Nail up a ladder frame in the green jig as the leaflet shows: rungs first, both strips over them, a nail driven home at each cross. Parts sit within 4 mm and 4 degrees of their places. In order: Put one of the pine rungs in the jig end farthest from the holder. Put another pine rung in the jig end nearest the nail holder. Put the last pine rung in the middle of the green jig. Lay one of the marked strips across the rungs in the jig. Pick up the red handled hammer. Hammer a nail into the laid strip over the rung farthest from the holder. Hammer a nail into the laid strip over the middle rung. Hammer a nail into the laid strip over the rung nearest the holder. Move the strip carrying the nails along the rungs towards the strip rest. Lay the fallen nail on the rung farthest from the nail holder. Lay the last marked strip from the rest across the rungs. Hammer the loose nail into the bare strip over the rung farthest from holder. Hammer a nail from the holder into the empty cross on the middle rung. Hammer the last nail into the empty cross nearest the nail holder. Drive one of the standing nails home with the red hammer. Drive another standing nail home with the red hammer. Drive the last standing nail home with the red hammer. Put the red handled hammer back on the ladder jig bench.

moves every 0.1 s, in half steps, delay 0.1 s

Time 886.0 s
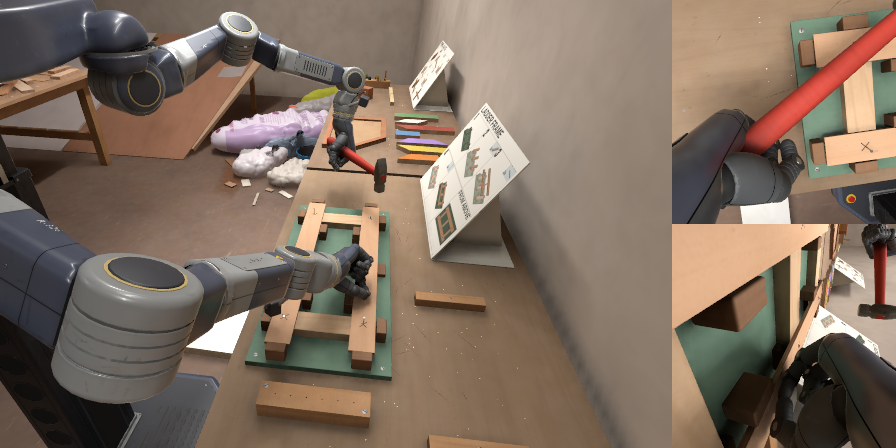C533 R521635396577564506492500600000t517539606i520551606m507544568r490541560l478540555e462561304 L494621497434563460438424483000t535435602i520458564m506460564r490463560l478466557e441539501

L528340480445494491500e482482507
L506462497490498496500l500493490e497492500
L468652516552508506500e528526488
L484556502516504504500i500499497m500498499l500493490e507516498
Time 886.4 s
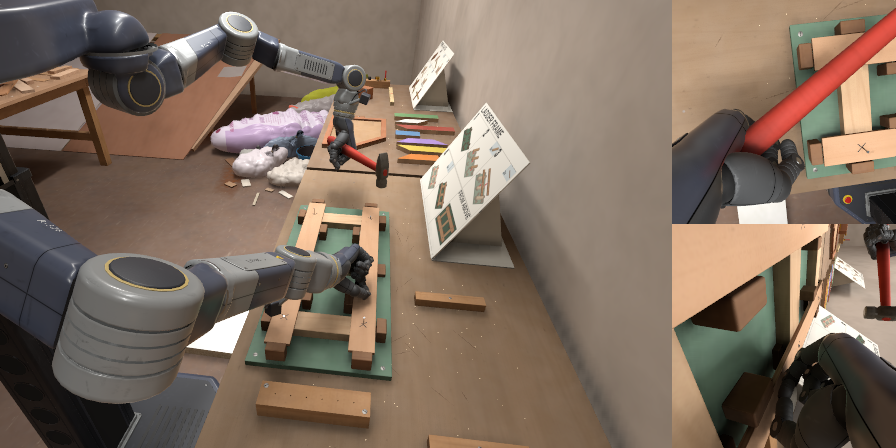C533 R521635396577564506492500600000t517539606i520551606m507544568r490541560l478540555e462561304 L495618496434562458438423485000t535435602i520458563m506460564r490463560l478466558e441538501

L529344478445494489500e480480509
L513420493476496493500e490488504
L473634513548508505500e525522488
L478596506530506506500r500493492
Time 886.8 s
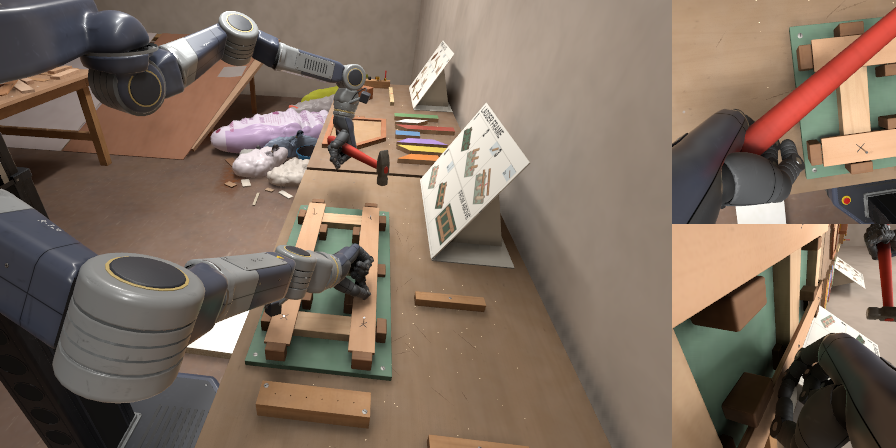C533 R521635396577564506492500600000t517539606i520551606m507544568r490541560l478540555e462561304 L495616496435561456437423487000t535435602i520458563m506459564r490463560l478466557e441538502

L525370480453496491500m499499498e485486507
L518388490464496491500i501499497e487484507
L480598512535506501500m500500498e515516493
L472622512540506508500
